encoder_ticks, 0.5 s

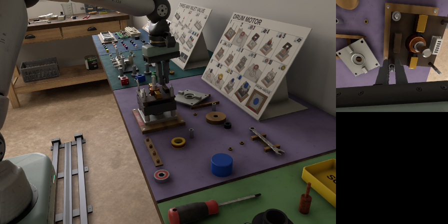R joints -63 38 -52 88 31 70 -94, 524 270 114, 0 0 -100, -99 -17 0, 11. Torso joints 458. Camera 300 -566 442, 24 86 -46, 95 -30 -7
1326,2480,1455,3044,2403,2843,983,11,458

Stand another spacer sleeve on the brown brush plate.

1319,2473,1434,3022,2401,2878,980,26,458
